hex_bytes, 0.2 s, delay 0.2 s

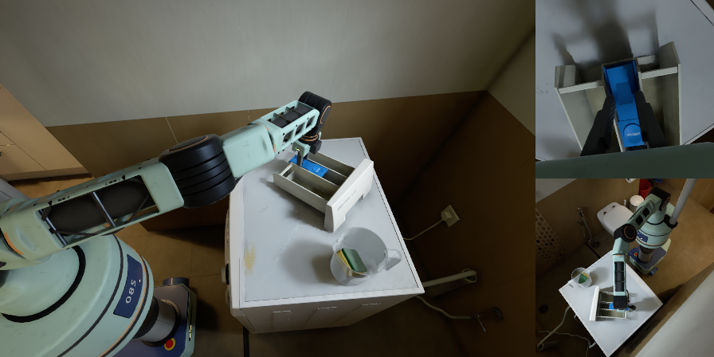R 105 660 549, -4 100 2, 65 1 76, 26. Camera 733, -2 81 59, 100 2 0

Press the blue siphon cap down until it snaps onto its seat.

800800800800800800FFF
